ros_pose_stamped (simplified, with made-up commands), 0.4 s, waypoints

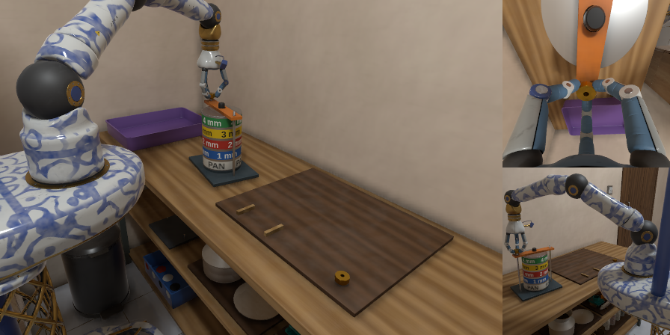R 626 204 252, 1 1 -100, -74 68 0, 23, tips 0 -19 145, 15 10 145, -19 12 146. Base. Camera -156 -725 553, 66 61 -43, 69 -72 3
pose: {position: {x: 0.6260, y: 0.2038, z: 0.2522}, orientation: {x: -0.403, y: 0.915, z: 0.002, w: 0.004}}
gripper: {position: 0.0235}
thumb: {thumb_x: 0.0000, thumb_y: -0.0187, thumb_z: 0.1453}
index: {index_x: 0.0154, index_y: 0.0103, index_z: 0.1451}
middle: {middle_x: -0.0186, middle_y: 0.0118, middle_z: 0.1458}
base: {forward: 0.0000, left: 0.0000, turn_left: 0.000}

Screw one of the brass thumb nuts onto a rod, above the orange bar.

pose: {position: {x: 0.6262, y: 0.2033, z: 0.2496}, orientation: {x: -0.403, y: 0.915, z: 0.001, w: 0.004}}
gripper: {position: 0.0086}
thumb: {thumb_x: 0.0000, thumb_y: -0.0026, thumb_z: 0.1373}
index: {index_x: -0.0063, index_y: 0.0018, index_z: 0.1331}
middle: {middle_x: 0.0058, middle_y: -0.0031, middle_z: 0.1308}
base: {forward: 0.0000, left: -0.0002, turn_left: 0.000}
